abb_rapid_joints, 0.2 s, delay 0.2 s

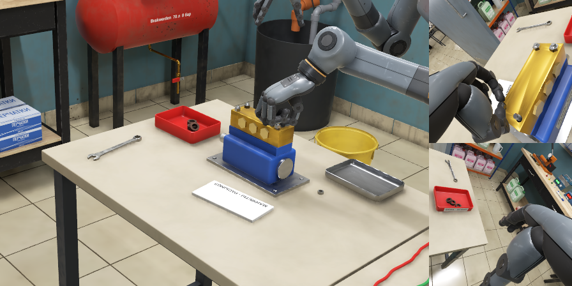R joints 9 10 -18 135 -2 -106 22, 480 -175 263, 0 0 -100, 100 0 0, 96, tips 17 -13 122, 29 106 123, 6 107 125, -18 107 121. L joints 0 57 -26 127 18 -72 62, 501 281 144, 0 -1 -100, -97 -23 0, 1, tips 17 -32 107, 25 -56 109, 6 -43 75, -13 -40 66. Torso joints 739. Base. Camera 634 1745 787, 0 -90 -43, -100 -3 5
T_ROB_R: MoveAbsJ [9.4,9.6,-17.6,135.0,-1.5,-106.1,21.9], vmax, fine, tool0;
T_ROB_R: g_MoveTo 96.0;
T_ROB_R: Set_thumb [16.9,-12.7,121.9];
T_ROB_R: Set_index [29.1,106.0,123.5];
T_ROB_R: Set_middle [5.6,107.0,124.6];
T_ROB_R: Set_ring [-18.0,106.8,121.1];
T_ROB_L: MoveAbsJ [0.1,57.2,-25.8,126.8,17.9,-72.0,61.9], vmax, fine, tool0;
T_ROB_L: g_MoveTo 1.2;
T_ROB_L: Set_thumb [17.0,-32.2,107.2];
T_ROB_L: Set_index [24.8,-56.4,109.2];
T_ROB_L: Set_middle [5.6,-43.4,74.9];
T_ROB_L: Set_ring [-13.1,-40.2,66.5];
Set_torso [738.9];
Set_base [0.0,0.0,0.0];

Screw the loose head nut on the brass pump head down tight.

T_ROB_R: MoveAbsJ [9.5,9.6,-17.5,134.8,-1.4,-106.0,21.8], vmax, fine, tool0;
T_ROB_L: MoveAbsJ [2.5,72.3,-24.7,123.7,51.8,-47.4,20.0], vmax, fine, tool0;
T_ROB_L: g_MoveTo 0.0;
T_ROB_L: Set_thumb [18.2,-35.3,106.2];
T_ROB_L: Set_index [24.9,-52.3,106.8];
T_ROB_L: Set_middle [5.6,-43.4,72.5];
T_ROB_L: Set_ring [-13.1,-40.2,64.5];
Set_base [-0.1,0.0,0.0];
